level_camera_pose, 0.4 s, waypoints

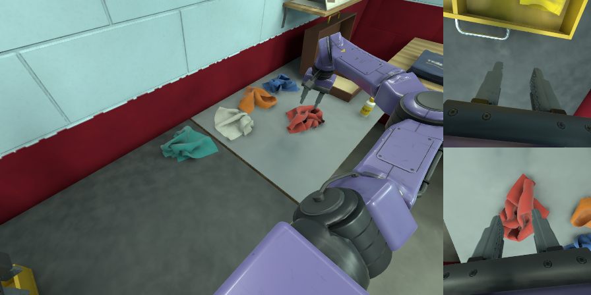R 338 477 652, 4 99 11, -85 -3 52, 43. L -403 474 61, -7 100 7, -68 -10 73, 42. Base. Head -43 49. Camera 644, 0 75 66, 100 0 0
R585619413504599511415497552043 L399618265493600507432490573042 B500500500 E500500

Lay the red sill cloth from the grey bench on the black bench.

R582623413503600508450494586043
